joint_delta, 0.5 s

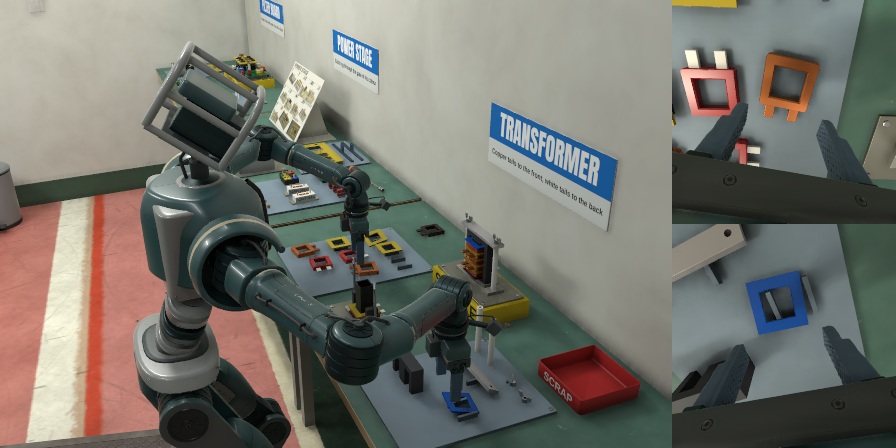R joints 75 71 -84 106 -97 83 -136, 420 -364 877, 0 0 -100, -16 -99 0, 76. L joints 91 49 -106 100 -91 75 39, 464 240 867, 0 0 -100, -20 -98 0, 71. Torso joints 379. Base. Camera -149 -1358 1776, 29 85 -43, 94 -34 -4

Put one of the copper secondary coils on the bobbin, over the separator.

L491500495499487490508500 B500500500
